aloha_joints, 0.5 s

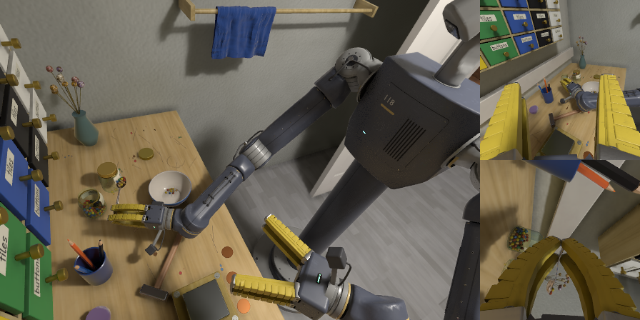R joints 41 6 -39 56 98 67 -29, 865 -235 115, 87 -49 2, 10 21 97, 0. L joints 37 37 -26 116 -115 48 -30, 635 106 370, 54 -84 -7, -84 -53 -4, 110. Camera 805 235 824, -42 -54 -73, -87 48 15
[0.650, 0.640, -0.454, 2.022, -2.010, 0.836, -0.529, 1.00, 0.709, 0.107, -0.683, 0.985, 1.703, 1.162, -0.500, 0.00]

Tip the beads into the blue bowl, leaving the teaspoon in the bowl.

[0.650, 0.640, -0.454, 2.022, -2.011, 0.836, -0.528, 1.00, 0.583, 0.034, -0.601, 1.199, 1.552, 1.534, -0.652, 0.00]
